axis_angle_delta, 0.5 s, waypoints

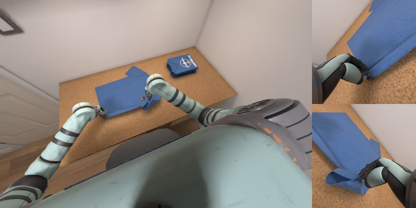R 384 -123 895, -21 -1 -98, 98 5 -21, 0, tips 14 40 101, 19 47 105, 7 45 104. L 405 182 835, -21 -1 -98, -98 -5 21, 0, tips 14 -38 102, 19 -49 105, 5 -44 104. Base. Camera 72 -25 1451, 41 -19 -89, -38 -92 2

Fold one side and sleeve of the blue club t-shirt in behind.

right position: 6.2 0.3 1.7; rotation: -0.10 0.99 -0.04 7.7; thumb: 0.3 2.5 -1.7; index: -0.3 -2.3 -1.3; middle: -0.3 -1.0 -0.6
left position: 1.8 0.1 0.7; rotation: -0.03 1.00 -0.01 7.8; thumb: 0.4 -2.9 -1.8; index: -0.3 2.5 -1.3; middle: -0.1 0.9 -0.5
base: 0.0 0.0 0.0
